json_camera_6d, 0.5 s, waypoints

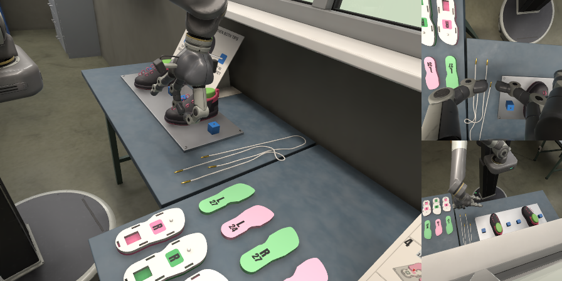R -70 -64 683, -22 82 53, -55 -56 62, 13, tips 0 -19 158, 30 124 157, 0 17 160, -30 124 157. Base. Camera 532, 9 -81 -58
{"arm": {"position": [-0.070, -0.064, 0.683], "rotation": [-0.806, 0.152, -0.572, -0.548, -0.557, 0.624], "gripper": 0.013, "thumb": [0.000, -0.019, 0.158], "index": [0.030, 0.124, 0.157], "middle": [0.000, 0.017, 0.160], "ring": [-0.030, 0.124, 0.157]}, "base": [0.000, 0.000, 0.000]}

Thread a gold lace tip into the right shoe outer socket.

{"arm": {"position": [-0.071, -0.065, 0.684], "rotation": [-0.801, 0.157, -0.577, -0.555, -0.555, 0.620], "gripper": 0.013, "thumb": [0.000, -0.019, 0.158], "index": [0.030, 0.124, 0.157], "middle": [0.000, 0.017, 0.160], "ring": [-0.030, 0.124, 0.157]}, "base": [0.004, 0.000, -0.037]}
